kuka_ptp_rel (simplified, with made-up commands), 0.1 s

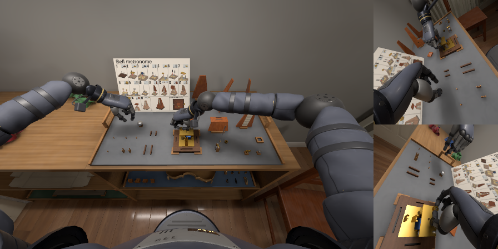R joints 84 25 -101 92 87 -40 -4, 525 28 899, -1 0 -100, 33 95 -1, 3, tips 18 33 106, 19 59 107, 7 44 65, -10 41 58, -21 40 53. L joints 74 62 -75 91 111 -66 -53, 533 272 966, 0 0 -100, -26 96 0, 7, tips 15 -31 124, 15 -63 125, 6 -44 74, -10 -40 66, -21 -39 60. Torso joints 704. Base. Head 0 50. Camera 128 0 1411, 64 0 -77, 0 -100 0

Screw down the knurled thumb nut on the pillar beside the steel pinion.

R: PTP_REL {A1 -0.12, A2 0.12, A3 -0.12, A4 2.75, A5 -9.71, A6 -2.32, A7 14.53}
R: GRIP(0.0)
R: SET_middle({middle_x 0.0, middle_y 1.0, middle_z -0.3})
R: SET_ring({ring_x 0.1, ring_y 0.7, ring_z -1.8})
R: SET_little({little_x -0.2, little_y 0.4, little_z -0.9})
L: PTP_REL {A1 0.02, A2 -0.01, A3 0.00, A4 0.03, A5 -0.03, A6 0.00, A7 0.05}
L: GRIP(6.8)
